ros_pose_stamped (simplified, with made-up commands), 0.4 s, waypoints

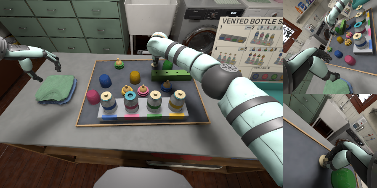R 712 -35 32, 0 0 -100, 98 -18 0, 6, tips 13 27 104, 18 49 106, 3 44 105. L 421 325 214, 0 0 -100, -82 58 0, 46, tips 12 -10 105, 18 -68 105, 3 -69 105. Base. Head 3 45. Camera 154 7 491, 59 4 -81, 6 -100 -1
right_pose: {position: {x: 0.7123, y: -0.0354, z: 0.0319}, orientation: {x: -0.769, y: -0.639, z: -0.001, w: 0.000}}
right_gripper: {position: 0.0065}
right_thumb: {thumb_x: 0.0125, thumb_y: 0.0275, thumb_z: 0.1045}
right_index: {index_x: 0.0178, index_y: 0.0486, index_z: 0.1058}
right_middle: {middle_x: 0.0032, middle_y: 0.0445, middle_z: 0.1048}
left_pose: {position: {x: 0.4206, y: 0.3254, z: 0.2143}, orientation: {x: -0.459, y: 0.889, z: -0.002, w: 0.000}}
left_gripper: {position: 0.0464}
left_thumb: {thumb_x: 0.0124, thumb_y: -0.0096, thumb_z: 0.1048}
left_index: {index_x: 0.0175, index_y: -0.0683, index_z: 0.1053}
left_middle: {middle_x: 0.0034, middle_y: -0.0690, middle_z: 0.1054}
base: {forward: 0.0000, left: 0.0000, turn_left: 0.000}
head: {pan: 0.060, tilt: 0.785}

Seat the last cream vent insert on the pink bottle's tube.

right_pose: {position: {x: 0.7115, y: -0.0350, z: 0.0434}, orientation: {x: -0.747, y: -0.665, z: 0.001, w: 0.000}}
right_gripper: {position: 0.0000}
right_thumb: {thumb_x: 0.0136, thumb_y: 0.0387, thumb_z: 0.1006}
right_index: {index_x: 0.0168, index_y: 0.0396, index_z: 0.1028}
right_middle: {middle_x: 0.0032, middle_y: 0.0424, middle_z: 0.1037}
left_pose: {position: {x: 0.4206, y: 0.3253, z: 0.2144}, orientation: {x: -0.459, y: 0.889, z: -0.002, w: 0.000}}
left_thumb: {thumb_x: 0.0126, thumb_y: -0.0090, thumb_z: 0.1048}
left_index: {index_x: 0.0175, index_y: -0.0684, index_z: 0.1053}
left_middle: {middle_x: 0.0033, middle_y: -0.0697, middle_z: 0.1053}
base: {forward: 0.0001, left: 0.0000, turn_left: 0.000}
